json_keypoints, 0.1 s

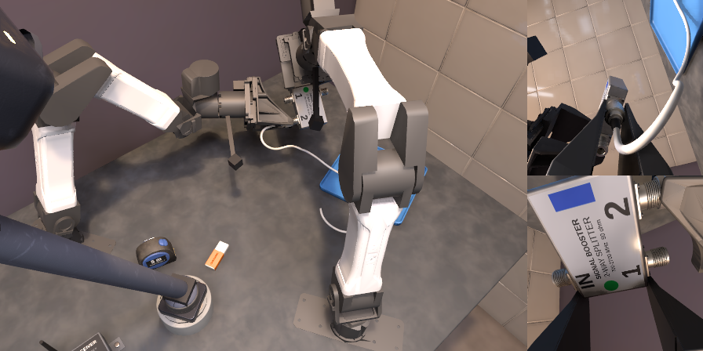R 467 -104 199, 60 32 -73, -49 87 -3, 59. L 388 -89 154, 36 -93 -6, 42 22 -88, 19. Camera -240 -221 783, 60 17 -78, 28 -96 0
{"right": {"points": [394.7, -142.0, 286.9, 486.7, -138.3, 200.3, 447.5, -69.2, 198.0]}, "left": {"points": [344.7, 22.1, 160.9, 396.5, -85.2, 136.6, 380.1, -93.8, 170.7]}}

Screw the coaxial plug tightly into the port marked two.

{"right": {"points": [394.7, -142.0, 286.9, 484.2, -133.9, 200.2, 450.0, -73.6, 198.2]}, "left": {"points": [340.2, 19.3, 167.0, 398.5, -84.0, 143.6, 379.4, -95.0, 162.3]}}
